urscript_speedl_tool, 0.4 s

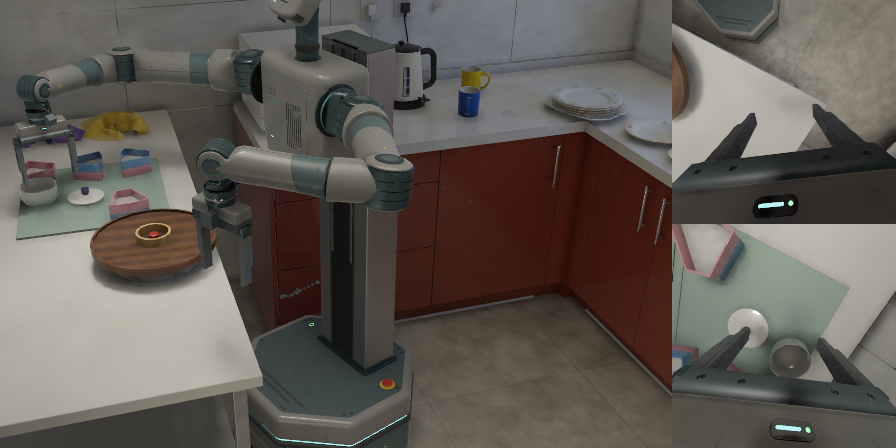R -812 990 2111, 1 100 0, -85 1 -52, 126. L -237 924 1494, 0 100 0, 79 0 -61, 104. Base. Camera 1104, 0 48 88, 100 0 0

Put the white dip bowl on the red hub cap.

speedl(in_tool([-0.141, 0.050, 0.048, 0.00, 0.01, -0.08]), a=5) # right
rq_move(4) # right
speedl(in_tool([0.000, -0.001, 0.000, 0.00, 0.00, 0.00]), a=5) # left
rq_move(47) # left
set_base([0.000, 0.000, 0.000])
